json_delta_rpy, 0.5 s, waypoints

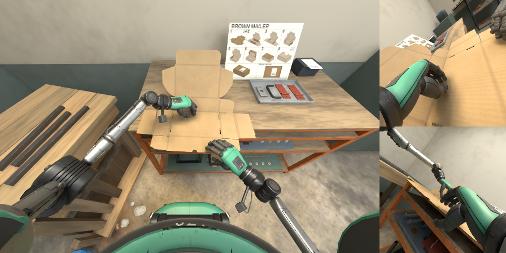R 357 -91 3, 57 54 -62, 45 42 79, 49, tips 16 12 125, 21 77 125, 4 77 125, -12 77 122, -27 79 109. L 554 -4 19, 13 -33 -94, -33 88 -35, 9, tips 15 -38 122, 21 -61 125, 4 -61 125, -13 -62 122, -27 -63 109. Base. Head 0 46. Camera 133 -1 495, 59 0 -81, 0 -100 0

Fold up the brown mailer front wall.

{"right": {"position": {"x": 33.1, "y": 2.4, "z": 52.2}, "rotation": {"roll": -0.1, "pitch": 0.1, "yaw": -0.5}, "grip": 0.36, "thumb": {"thumb_x": -1.0, "thumb_y": 4.1, "thumb_z": 0.0}, "index": {"index_x": -0.1, "index_y": -0.6, "index_z": 0.0}, "middle": {"middle_x": 0.0, "middle_y": -0.6, "middle_z": -0.1}, "ring": {"ring_x": 0.0, "ring_y": -0.5, "ring_z": 0.0}, "little": {"little_x": 0.1, "little_y": 0.0, "little_z": 0.0}}, "left": {"position": {"x": 1.9, "y": 5.1, "z": -16.8}, "rotation": {"roll": 0.7, "pitch": 0.4, "yaw": 0.1}, "grip": 0.47, "thumb": {"thumb_x": -9.9, "thumb_y": 36.0, "thumb_z": 2.0}, "index": {"index_x": 0.0, "index_y": -0.1, "index_z": 0.0}, "middle": {"middle_x": 0.0, "middle_y": 0.7, "middle_z": 0.0}, "ring": {"ring_x": 0.0, "ring_y": 0.1, "ring_z": 0.0}, "little": {"little_x": -0.1, "little_y": 0.1, "little_z": 0.0}}, "base": {"forward": -0.1, "left": -0.1, "turn_left": 0.0}, "head": {"pan": 0.2, "tilt": 0.0}}
